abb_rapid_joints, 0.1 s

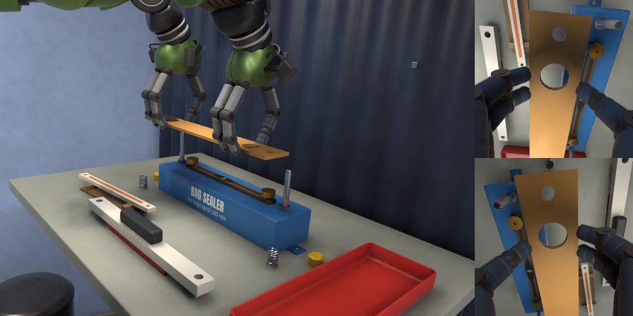R joints -16 -1 98 -12 -60 -161, 506 -118 175, -3 0 -100, -100 1 3, 45, tips 0 -31 145, 12 31 146, -12 31 147. L joints -21 1 95 -14 -61 -157, 506 83 174, -4 0 -100, 100 -1 -4, 45, tips 0 31 145, 12 -31 146, -12 -31 147. Torso joints 835. Base. Camera 83 -554 313, 66 71 -26, 74 -67 7
T_ROB_R: MoveAbsJ [-15.9,-1.3,97.5,-11.6,-59.7,-161.0], vmax, fine, tool0;
T_ROB_R: g_MoveTo 44.9;
T_ROB_R: Set_thumb [0.0,-31.2,145.0];
T_ROB_R: Set_index [11.5,30.8,146.5];
T_ROB_R: Set_middle [-11.5,30.8,146.7];
T_ROB_L: MoveAbsJ [-20.9,0.6,95.4,-14.3,-60.6,-156.5], vmax, fine, tool0;
T_ROB_L: g_MoveTo 44.9;
T_ROB_L: Set_thumb [0.0,31.0,145.1];
T_ROB_L: Set_index [11.5,-31.1,146.4];
T_ROB_L: Set_middle [-11.5,-31.0,146.6];
Set_torso [835.2];
Set_base [0.0,0.0,0.0];

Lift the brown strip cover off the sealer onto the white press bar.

T_ROB_R: MoveAbsJ [-17.1,-11.1,103.2,-12.8,-56.2,-158.7], vmax, fine, tool0;
T_ROB_R: g_MoveTo 30.4;
T_ROB_R: Set_thumb [0.0,-19.2,142.3];
T_ROB_R: Set_index [11.5,20.9,144.6];
T_ROB_R: Set_middle [-11.5,19.8,144.6];
T_ROB_L: MoveAbsJ [-26.9,-7.5,99.9,-18.4,-59.1,-148.9], vmax, fine, tool0;
T_ROB_L: g_MoveTo 30.4;
T_ROB_L: Set_thumb [0.0,18.3,142.3];
T_ROB_L: Set_index [11.5,-21.0,144.5];
T_ROB_L: Set_middle [-11.5,-20.8,144.7];
